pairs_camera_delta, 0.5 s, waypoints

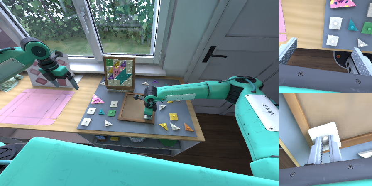R 61 147 644, 0 66 75, 25 -73 64, 13. L -413 -39 528, 0 66 75, 99 11 -10, 110. Base. Head 9 49. Camera 1401, 0 -66 -75

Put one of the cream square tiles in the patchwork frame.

R: position x=+1 y=+13 z=+14 rotation rx=+0.0 ry=-0.3 rz=-0.3 grip=-5 | L: position x=+0 y=+0 z=+0 rotation rx=+0.0 ry=-0.1 rz=+0.0 | base forward=+0 left=+0 turn_left=+0.0
